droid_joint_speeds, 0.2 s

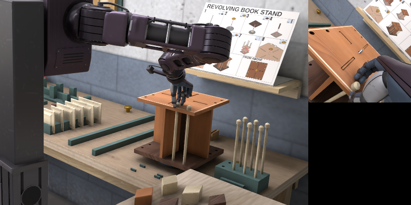R joints 85 48 -111 123 32 -56 79, 470 -96 261, 5 3 -100, 95 31 6, 26, tips 12 20 104, 20 58 105, 5 59 105, -9 33 54, -19 33 48. Torso joints 783. Base. Camera -661 -1161 696, 67 70 -27, 73 -68 6

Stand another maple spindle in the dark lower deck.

[0.04, 0.01, 0.01, 0.02, 0.05, -0.01, -0.02, 0.68, 0.000, 0.001, 0.005, 0.000, 0.000, 0.000, 0.000, 0.000, 0.000, 0.000, 0.000, 0.000, 0.000, 0.000, 0.000, 0.000, 0.000, 0.000, 0.00]
